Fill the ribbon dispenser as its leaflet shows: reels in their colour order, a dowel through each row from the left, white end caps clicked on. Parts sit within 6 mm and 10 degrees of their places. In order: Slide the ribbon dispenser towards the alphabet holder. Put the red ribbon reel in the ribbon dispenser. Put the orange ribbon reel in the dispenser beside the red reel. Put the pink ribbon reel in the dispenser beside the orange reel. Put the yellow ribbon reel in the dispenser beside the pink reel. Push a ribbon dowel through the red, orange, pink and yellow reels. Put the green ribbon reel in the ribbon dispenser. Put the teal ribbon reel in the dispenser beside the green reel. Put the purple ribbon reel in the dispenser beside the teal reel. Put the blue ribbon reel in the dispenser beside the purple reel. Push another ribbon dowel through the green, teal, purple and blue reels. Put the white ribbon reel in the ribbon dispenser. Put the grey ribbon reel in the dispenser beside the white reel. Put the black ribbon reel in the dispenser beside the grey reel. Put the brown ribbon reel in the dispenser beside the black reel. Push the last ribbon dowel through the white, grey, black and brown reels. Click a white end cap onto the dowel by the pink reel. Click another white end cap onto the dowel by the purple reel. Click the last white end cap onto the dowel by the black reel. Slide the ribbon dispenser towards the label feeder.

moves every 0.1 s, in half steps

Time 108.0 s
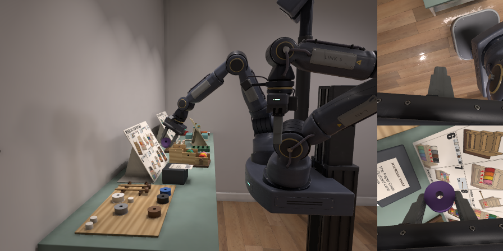C507 R471564575455587520418451529048e553465534 L558532413500600500543500590000e635487405

R532514641539496491500e468518508
R543520639536504483500e458528497
R552524639535510476500e448540490
R560526640535510472500e439552490
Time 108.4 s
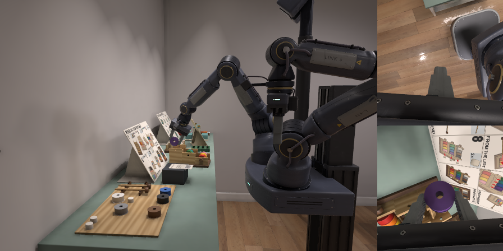C507 R481568605469584544411458519048e544471535 L558532413500600500543500590000e635487405

R566528637533510469500e434560497
R573528637534512467500e429568503
R571526626530512467500e430574510
R572524613526512466500e434578515
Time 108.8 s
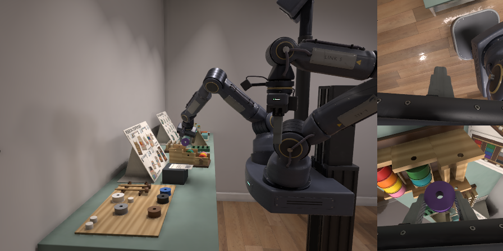C507 R497575633494577564404477519048e530485536 L558532413500600500543500590000e635487405

R559518590521508472500e449568517
R537512565514502482500e468546519
R516506538509498495500
R506502516504498500500
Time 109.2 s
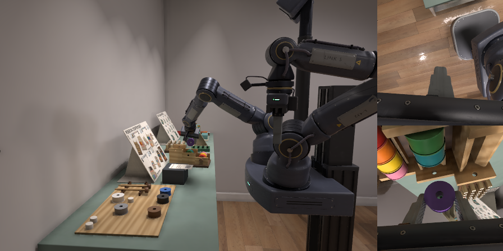C507 R503577646504570571403486519048e522495540 L558532413500600500543500590000e635487405

R503500503
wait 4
R503500499
hold
hold
R503512499
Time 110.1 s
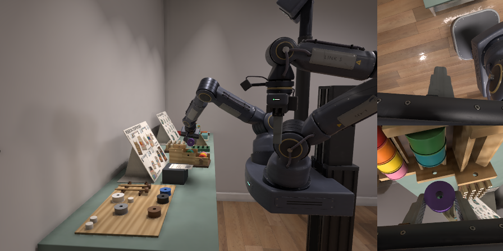C507 R504577645503570571403486518048e522495540 L558532413500600500543500590000e635487405

R503526499500498500500
R502538501
R502544501
R502544501
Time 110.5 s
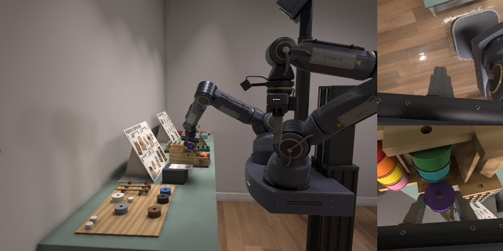C507 R504585645503570571403486518048e520500541 L558532413500600500543500590000e635487405

R502538501
R501528503
R501520503499500502510
R502510501499500502508
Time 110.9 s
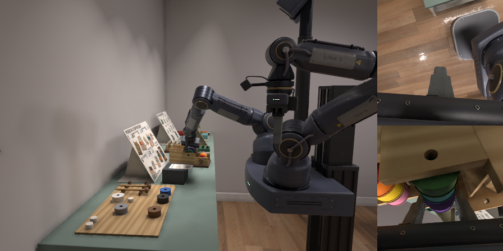C507 R503592646503570571403486518048e517504543 L558532413500600500543500590000e635487405

hold
R504500502
hold
hold
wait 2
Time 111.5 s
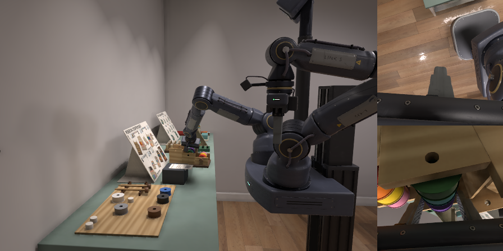C507 R504592646503570571403486518056e517504543 L558532413500600500543500590000e635487405

R503480497
R505456493
R508426486500502500500
R509408471496504500500e540436465
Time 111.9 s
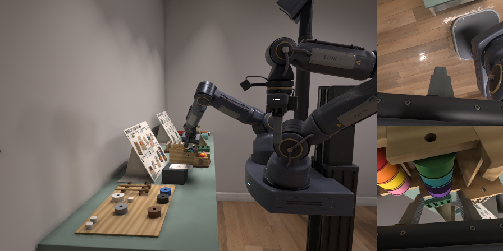C507 R504583644503570571403486518056e521497541 L558532413500600500543500590000e635487405

R508418433481510504500e555424461
R505440395468516508500e567418462
R504470373460518511500e568428471
R500486362455520513500e565436481
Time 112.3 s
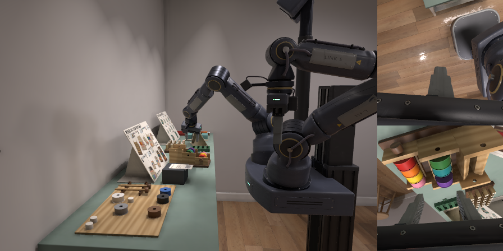C507 R505570624505583555406485530056e534481533 L558532413500600500543500590000e635487405

R496496356451522516500e564444489
R493502359453522516500e558452497
R486510358452520518500e551460503
R481516356452520520500e544466509
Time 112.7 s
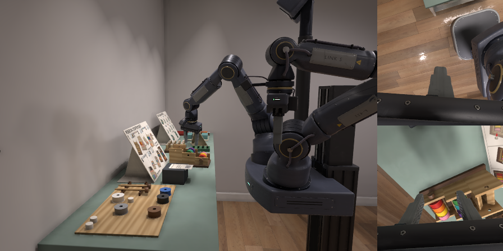C507 R503570593499597523414487549056e547470531 L558532413500600500543500590000e635487405

R476522358454520521500e536472514
R470526364458518521500e524478519
R467530367459516523500e515484526
R464532368458516525500e507488534
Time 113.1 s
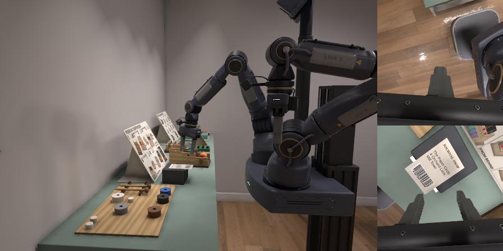C507 R496576563483598493423491564056e553465534 L558532413500600500543500590000e635487405

R463536367460516526500e495494541
R462536374462514527500e482502551
R468530398470512524500
R473524422477510518500
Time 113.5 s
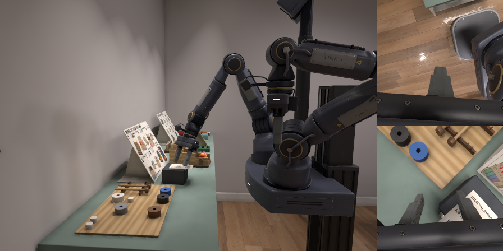C507 R488582539465590472431496572056e550465543 L558532413500600500543500590000e635487405

R477522433480508515500
R479524434480508515500
R478526431482508516500e462532457
R478524431483508519500
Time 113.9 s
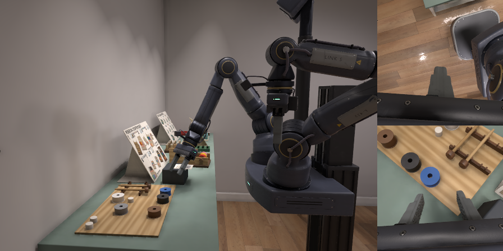C507 R482588521452579461436499577056e542471544 L558532413500600500543500590000e635487405

R480518445486506516500
R486514463491504511500
R493506486495502507500
R499502497
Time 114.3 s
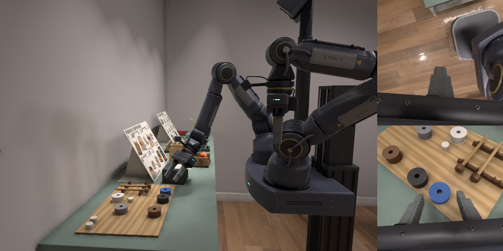C507 R479591513444571458439499579056e539476533 L558532413500600500543500590000e635487405

hold
hold
R498514495498500499500e492514483
R493528490e484530462
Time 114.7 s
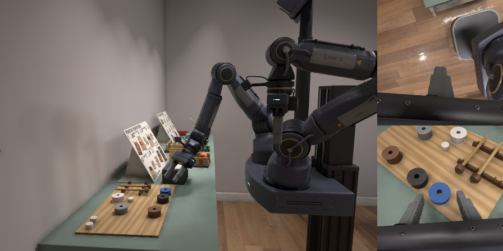C507 R479592513444571458439499579056e538478531 L558532413500600500543500590000e635487405

R488538488498500499500e478538460
R488540488e475540472
R490538489
R492530492
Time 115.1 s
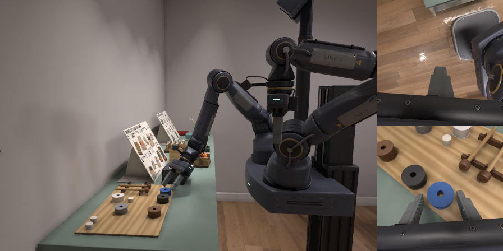C507 R476601509444571457439500579056e533486524 L558532413500600500543500590000e635487405

R493524495
R495520496
R496512498
hold
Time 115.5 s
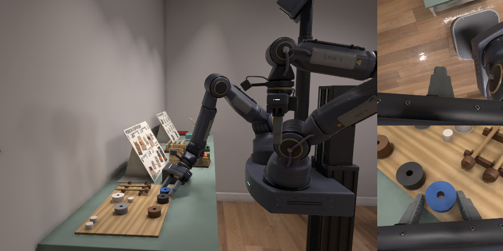C507 R474606508444571457439500579056e530491522 L558532413500600500543500590000e635487405

hold
R502498501498500499460
R502498501498500499460
R502500501500500500460e503504488
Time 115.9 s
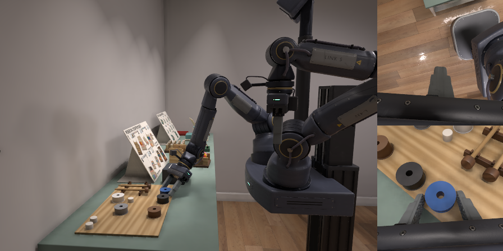C507 R474606508445571456439501579056e530491522 L558532413500600500543500590000e635487405

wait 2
R502500501500500500490
R502498501500500500490
R502498501500500500490
hold
R501500503
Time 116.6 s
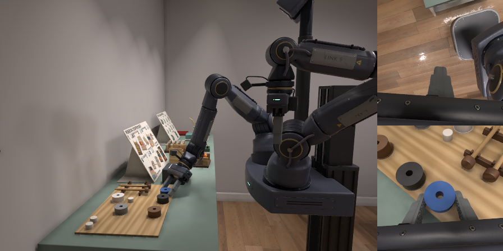C507 R474606508444571457439501579049e531491521 L558532413500600500543500590000e635487405

hold
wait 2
R501480503
R502456505
R508430517503500497500
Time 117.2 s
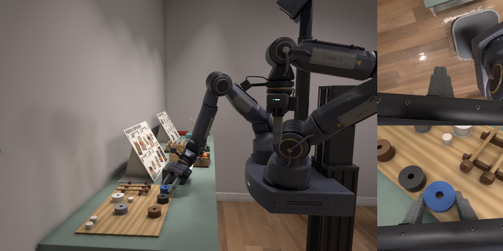C507 R474601508444571457439501579049e533487522 L558532413500600500543500590000e635487405

R512416532507498494500
R519430546509494489500e541426586
R522456554513494486500e529446598
R522466560515494487500e529458598
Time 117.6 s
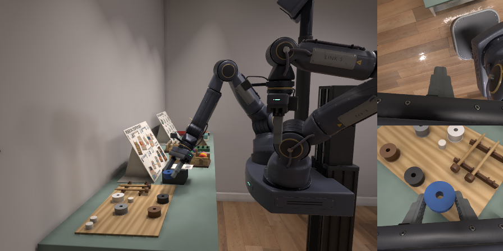C507 R478588517451578461437500578049e542472538 L558532413500600500543500590000e635487405

R524468563515494487500e533466569
R527472571517492486500e536472518
R530476575521492483500
R533478578523490482500
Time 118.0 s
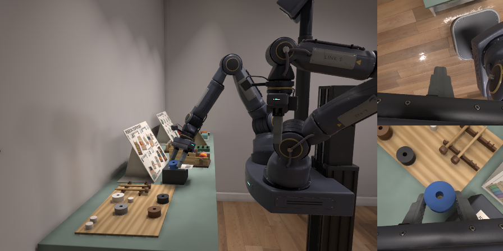C507 R483581532462587469433497574049e550465545 L558532413500600500543500590000e635487405

R538476598528488477500
R541472619533486475500e518496455
R542474632538486473500e506504457
R538480635540484474500e489514465
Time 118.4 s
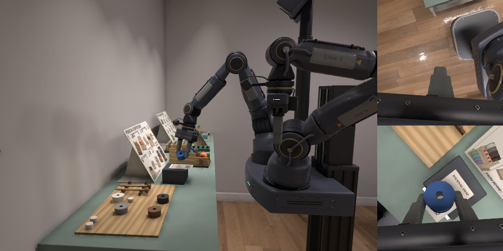C507 R492576556480597487425493566049e553464538 L558532413500600500543500590000e635487405

R533486637542482475500
R527492637544482476500
R523496641545482478500e456534481
R522500643546480479500e449542482
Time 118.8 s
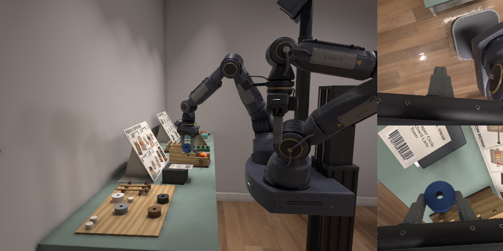C507 R497574582496599513417489554049e547469534 L558532413500600500543500590000e635487405

R520502642546480481500e445546486
R515504640545480483500e444552493
R513508639547478484500e442558498
R510510629545478487500e443562501
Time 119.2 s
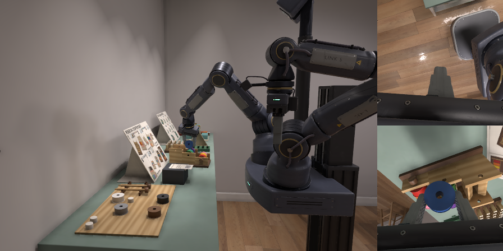C507 R501575612505589545408486537049e535480534 L558532413500600500543500590000e635487405

R509510618540482489500
R507508593532486492500
R503506567525488493500
R504504541515492496500
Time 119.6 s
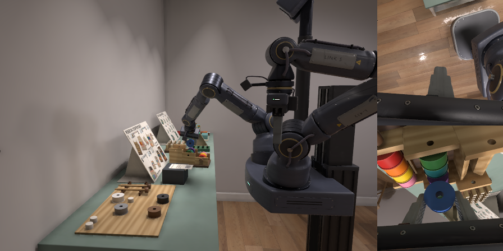C507 R503577637504573569403486521049e525491536 L558532413500600500543500590000e635487405

R502502521507496499500
hold
hold
R503500499
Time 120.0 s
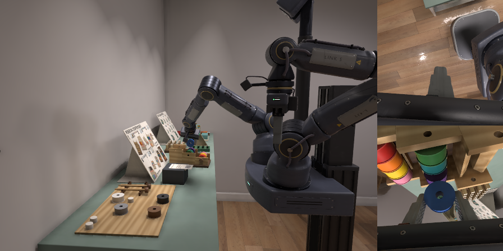C507 R503577640503570571403486519049e524493537 L558532413500600500543500590000e635487405

R500512500
R500526500501498498500
R500536500
R500542500502500501500
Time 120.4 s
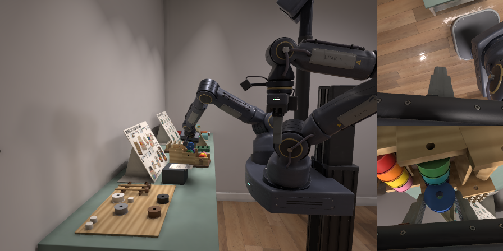C507 R503583639503570571403486518049e522497537 L558532413500600500543500590000e635487405

R500544500
R502538501
R502530501
R502520501500500500510
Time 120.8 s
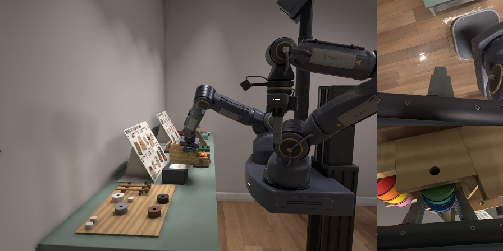C507 R503591640503569572403486518049e518503537 L558532413500600500543500590000e635487405

R502510501500500500507
hold
R503500499
hold
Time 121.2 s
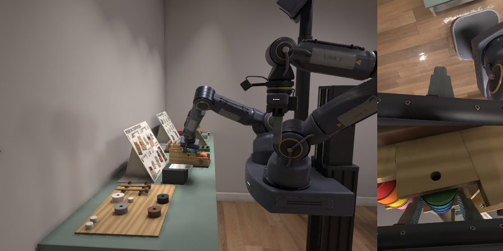C507 R503592639503569572403486518057e518504537 L558532413500600500543500590000e635487405

hold
hold
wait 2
R503480499
R506458496
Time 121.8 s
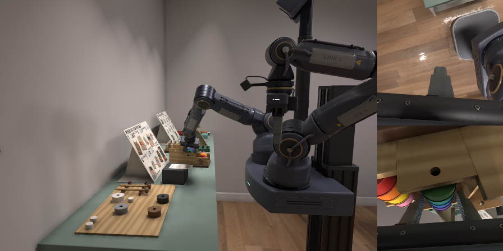C507 R503589639503569572403486518056e519503537 L558532413500600500543500590000e635487405

R507432490497502501500e528450486
R503416479496506500476e537444477
R489430445490518502500e535460461
R473454409483532503500e526482450
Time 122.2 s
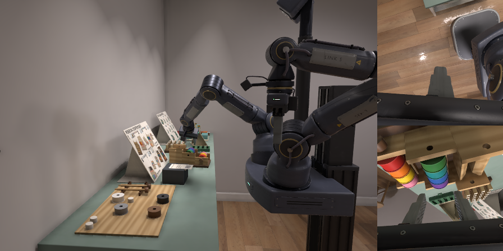C507 R501575630509574567405486528042e526493531 L558532413500600500543500590000e635487405

R461486391478538505500e511506455
R454508381477542507500
R453518379477544507500
R455520379478544510500
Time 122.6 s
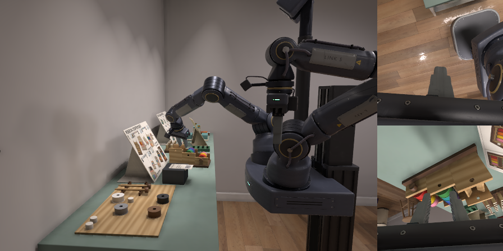C507 R491575604522584549419488558032e527495524 L558532413500600500543500590000e635487405

R454520381479544513500e494520484
R454520381479544513500e493522486
R453518379478542514500e496516489
R452518380480542515500e498514490
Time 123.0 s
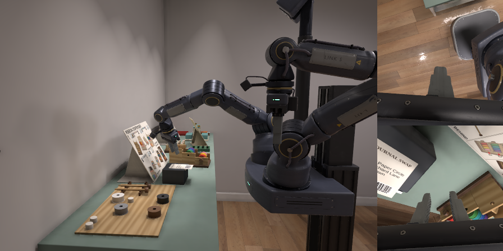C507 R482579581526592531440490579032e526498520 L558532413500600500543500590000e635487405

R452520380482542516500e499516487
R452520380483542519500e501514483
R451518380485542520500e503516477
R451518380487542520500e505516474
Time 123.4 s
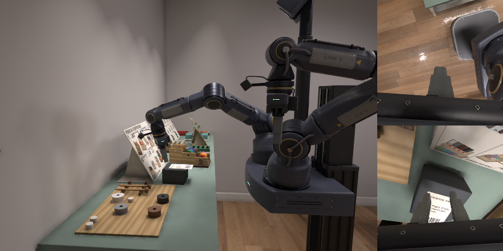C507 R469583552518598511473494596032e526502516 L558532413500600500543500590000e635487405

R452520380488540523500e509514471
R454518386488538521500e511518470
R459514401491534520500e509520471
R463512416495528517500e508518473
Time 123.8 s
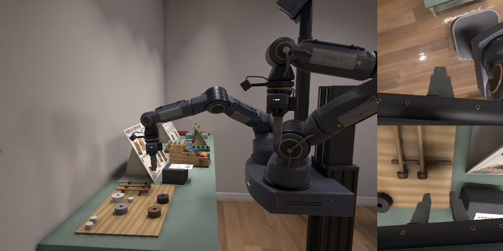C507 R459586529505600502500498600032e528506509 L558532413500600500543500590000e635487405

R474508440496520514500e504514480
R485506465497512507500e503512488
R494502484498506504500
hold
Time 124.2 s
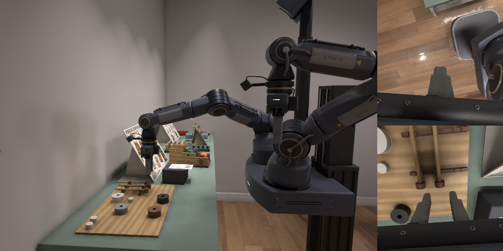C507 R455588521500600500508500600032e529508506 L558532413500600500543500590000e635487405

hold
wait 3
R503498503
hold
hold
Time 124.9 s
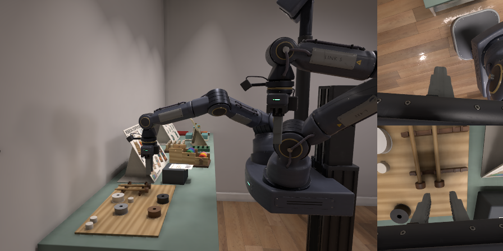C507 R455587522500600500508500600032e529508506 L558532413500600500543500590000e635487405

hold
R502516501
R502534501
R502548501499502502500
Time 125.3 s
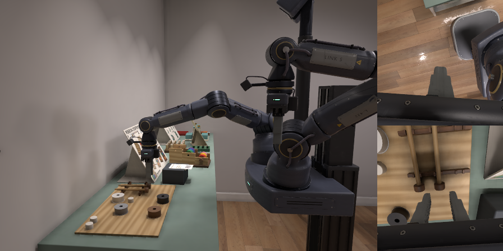C507 R455593522500600500508500600032e529510506 L558532413500600500543500590000e635487405

R504552500
R504548500
R502536501
R501530503
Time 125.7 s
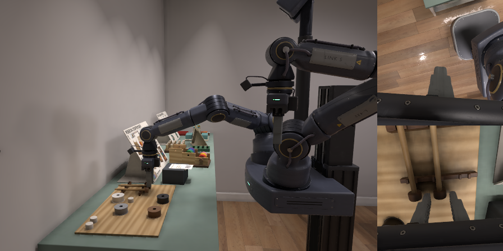C507 R456603521500600500508500600032e527514506 L558532413500600500543500590000e635487405

R502526501
R502514501
hold
hold
R502498501500500500468
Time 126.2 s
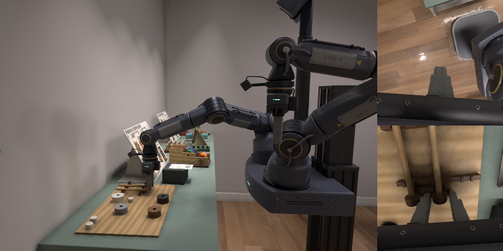C507 R456605521499600500508500600032e527516506 L558532413500600500543500590000e635487405

Re500508496
R502500501
R502500501
hold
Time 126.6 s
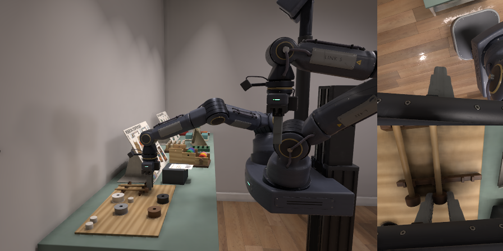C507 R456606521500600500508500600022e527517505 L558532413500600500543500590000e635487405

R501498503
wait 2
R501480503
R503458503
R509428504498504499500
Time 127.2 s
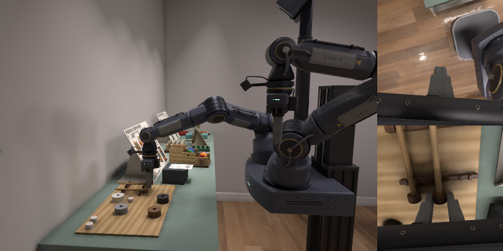C507 R456601521499600500508500600022e527515506 L558532413500600500543500590000e635487405

R516406509496508498500e521444503
R531396518492516499500e530432502
R547394527490526498500e540422504
R557392534487532499500e546416510
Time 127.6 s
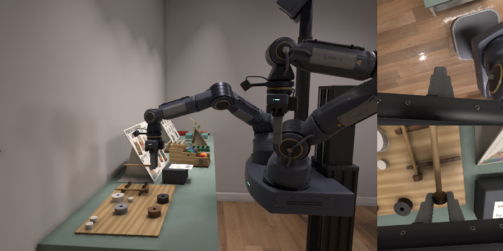C507 R462580525500600495521505598022e534499506 L558532413500600500543500590000e635487405

R560396538485534500500e552418512
R562400538485534500500e554422515
R562400538486536502500e560426518
R563402541486538502500e564432519
